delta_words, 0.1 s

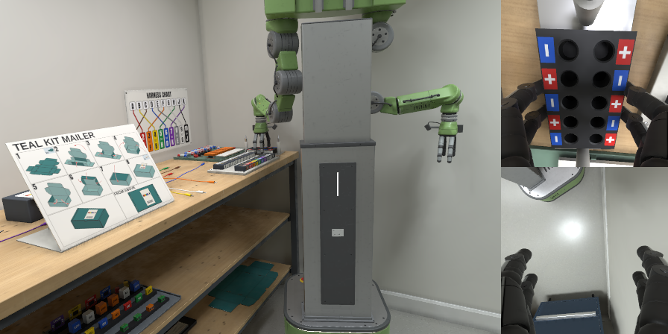R 815 333 1501, 0 100 0, 56 0 83, 126, tips 18 -74 147, 18 74 147, -18 74 147, -18 -74 147. L 47 342 1961, 0 100 -1, -37 -1 -93, 87, tips 18 51 147, 18 -52 147, -18 -52 147, -18 51 147. Base. Camera 370, -1 22 98, 100 5 0

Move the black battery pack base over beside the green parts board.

R right 1 near 1 tipaway 0 L right 8 up 6 near 4 tipaway 0 close 15t500466495i500549490m500549490r500451490 B500500500
